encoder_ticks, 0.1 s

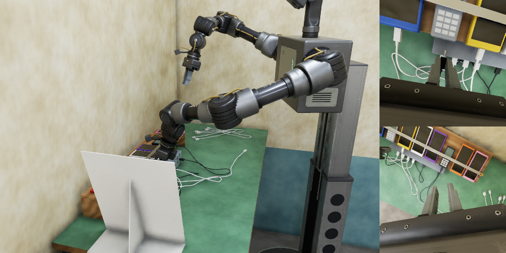R joints 118 37 -106 110 -72 7 141, 561 -233 423, 29 11 -95, 38 -93 0, 20. L joints 69 13 -83 57 -62 -25 109, 670 125 118, 29 -9 -95, -27 -96 1, 11. Torso joints 921. Base. Camera 543 1330 732, 0 -94 -33, -100 0 0
3385,2474,839,3299,1232,2123,3655,20,2831,2195,1104,2694,1341,1768,3284,11,921,0,0,2048

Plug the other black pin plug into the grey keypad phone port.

3386,2474,840,3301,1231,2123,3657,20,2830,2187,1099,2674,1355,1774,3266,0,922,0,0,2048
